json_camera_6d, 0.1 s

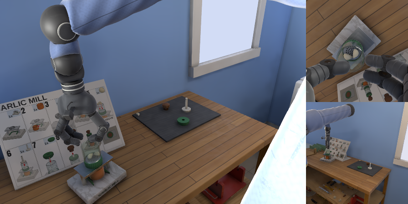R -215 126 685, 4 89 46, -100 3 5, 23, tips 0 -24 158, 15 23 160, -15 22 160. Base. Camera 583, -5 -89 -45
{"arm": {"position": [-0.215, 0.126, 0.685], "rotation": [-0.031, 0.458, -0.889, -0.999, 0.025, 0.047], "gripper": 0.023, "thumb": [0.000, -0.024, 0.158], "index": [0.015, 0.023, 0.160], "middle": [-0.015, 0.022, 0.160]}, "base": [0.000, 0.000, 0.000]}

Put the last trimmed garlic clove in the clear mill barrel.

{"arm": {"position": [-0.211, 0.112, 0.689], "rotation": [-0.018, 0.491, -0.871, -0.999, -0.048, -0.007], "gripper": 0.024, "thumb": [0.000, -0.024, 0.158], "index": [0.015, 0.023, 0.160], "middle": [-0.015, 0.023, 0.160]}, "base": [0.000, 0.000, 0.000]}
